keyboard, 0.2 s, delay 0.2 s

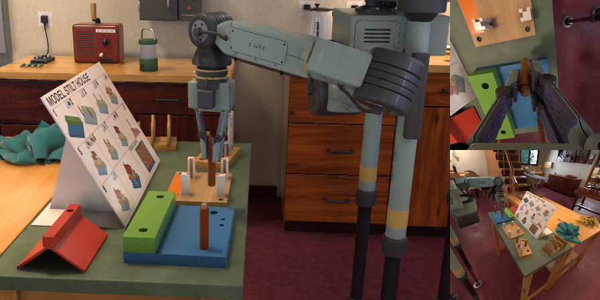R -24 371 1172, 0 100 0, 97 0 -26, 13. Base. Camera 510, 0 30 95, 100 -1 0

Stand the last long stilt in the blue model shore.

> d1 f13 s8 x6
